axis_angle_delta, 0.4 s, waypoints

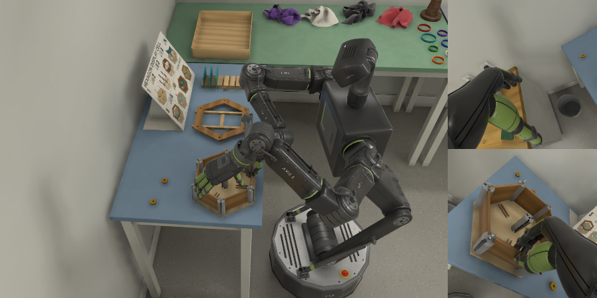R 390 47 954, 0 0 -100, 98 -20 0, 2, tips 15 38 125, 24 54 126, 6 55 125, -10 43 56, -21 42 51. L 524 341 1286, -1 0 -100, -100 0 1, 96, tips 15 12 123, 21 -106 124, 4 -106 125, -13 -107 122, -28 -104 102. Base. Camera 549 1027 2207, -4 -67 -75, -100 9 -3

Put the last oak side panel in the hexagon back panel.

right position: 0.0 0.1 -1.6; rotation: 0.80 -0.59 -0.08 0.3; gripper: 0.0; thumb: 0.2 0.9 -0.2; index: -0.1 -0.4 -0.2; middle: 0.0 -0.5 -0.2; ring: 0.0 -0.1 0.0; little: 0.0 -0.1 0.0
left position: 0.0 0.1 0.0; rotation: -0.14 -0.99 0.05 0.7
base: 0.1 0.0 0.0
